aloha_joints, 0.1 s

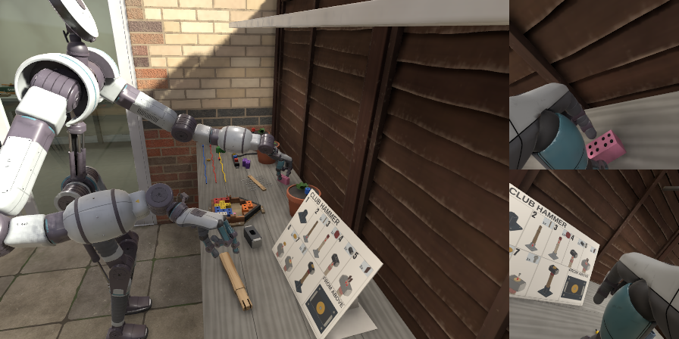R joints -18 46 17 121 -4 -54 58, 518 -600 950, 37 -28 -88, 76 -46 47, 36, tips 22 19 153, 22 96 155, 8 54 93. L joints 59 5 -33 40 -3 -59 54, 943 159 805, 3 2 -100, -89 -46 -4, 21, tips 22 -29 153, 22 -87 155, 9 -54 93. Torso joints 561. Base. Camera 453 -1340 1571, 19 89 -42, 98 -20 2
[1.034, 0.080, -0.581, 0.691, -0.059, -1.021, 0.947, 0.18, 0.022, -0.029, 0.153, 0.022, -0.087, 0.155, 0.009, -0.054, 0.093, -0.311, 0.810, 0.288, 2.105, -0.062, -0.939, 1.012, 0.30, 0.022, 0.019, 0.153, 0.022, 0.096, 0.155, 0.008, 0.054, 0.093, 0.561, 0.000, 0.000, 0.000]

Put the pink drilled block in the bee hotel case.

[1.034, 0.080, -0.581, 0.691, -0.058, -1.021, 0.947, 0.13, 0.022, -0.033, 0.153, 0.023, -0.082, 0.155, 0.009, -0.054, 0.093, -0.312, 0.810, 0.288, 2.105, -0.063, -0.939, 1.012, 0.30, 0.022, 0.019, 0.153, 0.022, 0.096, 0.155, 0.008, 0.054, 0.093, 0.561, 0.000, 0.000, 0.000]
